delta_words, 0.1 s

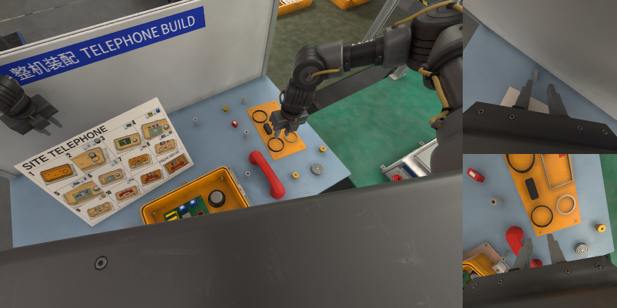R 186 627 397, 0 100 0, 96 0 26, 30. L -592 552 372, -21 96 17, 62 0 78, 30. Base. Camera 1559, 0 89 45, 100 0 0

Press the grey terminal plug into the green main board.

R right 0 L left 9 down 68 near 3 ccw 2 B500500500
